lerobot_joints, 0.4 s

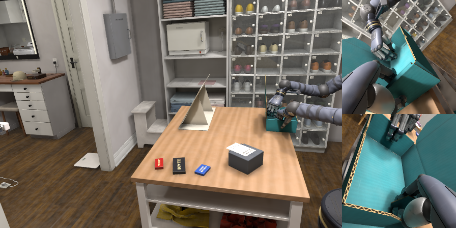R joints 41 27 -35 86 65 -68 -39, 599 -105 858, 16 8 -98, 39 91 13, 0, tips 13 40 123, 20 52 126, 5 53 124, -13 53 121, -27 53 109. L joints 66 46 -78 88 114 -44 -70, 568 109 881, 24 -24 -94, 0 97 -25, 11, tips 14 -36 122, 23 -62 125, 6 -62 126, -10 -43 57, -22 -41 52. Torso joints 670. Base. Camera 725 1599 1523, 31 -88 -36, -95 -30 -7
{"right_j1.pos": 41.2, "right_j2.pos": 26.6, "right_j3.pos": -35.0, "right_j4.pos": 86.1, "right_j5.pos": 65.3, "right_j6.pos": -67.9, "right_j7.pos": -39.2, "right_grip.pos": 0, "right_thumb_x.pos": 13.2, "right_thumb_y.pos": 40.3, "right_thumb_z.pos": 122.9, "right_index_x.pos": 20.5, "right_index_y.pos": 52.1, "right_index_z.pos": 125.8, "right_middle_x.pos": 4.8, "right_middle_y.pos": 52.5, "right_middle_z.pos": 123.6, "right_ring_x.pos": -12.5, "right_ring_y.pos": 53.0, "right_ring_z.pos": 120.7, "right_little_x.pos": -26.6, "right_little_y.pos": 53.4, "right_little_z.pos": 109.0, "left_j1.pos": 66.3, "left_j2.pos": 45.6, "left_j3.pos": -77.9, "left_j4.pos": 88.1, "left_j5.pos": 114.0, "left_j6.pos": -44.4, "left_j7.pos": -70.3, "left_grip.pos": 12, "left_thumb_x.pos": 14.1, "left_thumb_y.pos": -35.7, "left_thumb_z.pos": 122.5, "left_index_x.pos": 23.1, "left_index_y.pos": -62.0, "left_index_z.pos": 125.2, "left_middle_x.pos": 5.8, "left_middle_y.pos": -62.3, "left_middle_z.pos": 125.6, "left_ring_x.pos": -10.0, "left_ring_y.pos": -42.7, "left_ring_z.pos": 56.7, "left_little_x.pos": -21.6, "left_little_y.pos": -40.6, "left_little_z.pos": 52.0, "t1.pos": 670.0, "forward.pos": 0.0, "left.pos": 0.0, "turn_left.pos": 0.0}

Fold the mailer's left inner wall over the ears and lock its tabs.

{"right_j1.pos": 40.5, "right_j2.pos": 25.8, "right_j3.pos": -35.4, "right_j4.pos": 82.8, "right_j5.pos": 65.9, "right_j6.pos": -67.2, "right_j7.pos": -40.9, "right_grip.pos": 0, "right_thumb_x.pos": 18.7, "right_thumb_y.pos": 66.3, "right_thumb_z.pos": 110.8, "right_index_x.pos": 19.7, "right_index_y.pos": 36.2, "right_index_z.pos": 118.1, "right_middle_x.pos": 4.7, "right_middle_y.pos": 45.8, "right_middle_z.pos": 121.4, "right_ring_x.pos": -11.8, "right_ring_y.pos": 51.1, "right_ring_z.pos": 120.2, "right_little_x.pos": -27.6, "right_little_y.pos": 50.7, "right_little_z.pos": 108.3, "left_j1.pos": 76.1, "left_j2.pos": 41.5, "left_j3.pos": -87.6, "left_j4.pos": 88.6, "left_j5.pos": 102.4, "left_j6.pos": -47.7, "left_j7.pos": -56.6, "left_grip.pos": 18, "left_thumb_x.pos": 14.1, "left_thumb_y.pos": -33.7, "left_thumb_z.pos": 122.5, "left_index_x.pos": 23.2, "left_index_y.pos": -64.5, "left_index_z.pos": 125.4, "left_middle_x.pos": 6.0, "left_middle_y.pos": -65.7, "left_middle_z.pos": 125.9, "left_ring_x.pos": -10.1, "left_ring_y.pos": -41.8, "left_ring_z.pos": 58.1, "left_little_x.pos": -21.0, "left_little_y.pos": -40.3, "left_little_z.pos": 52.6, "t1.pos": 668.1, "forward.pos": 0.0, "left.pos": 0.0, "turn_left.pos": 0.0}
